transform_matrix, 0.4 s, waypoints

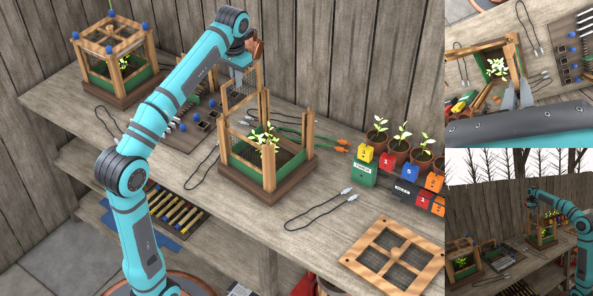R 587 25 1207, 0 0 -100, 7 100 0, 7. Base. Camera -481 -971 2298, 51 52 -69, 66 -75 -9
matrix: -0.998 0.065 0.000 0.587 0.065 0.998 0.001 0.025 0.000 0.001 -1.000 1.207; gripper: 0.007
base: 0.000 0.000 0.000

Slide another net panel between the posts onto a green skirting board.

matrix: -0.998 0.065 0.001 0.586 0.065 0.998 0.002 0.025 -0.001 0.002 -1.000 1.106; gripper: 0.000
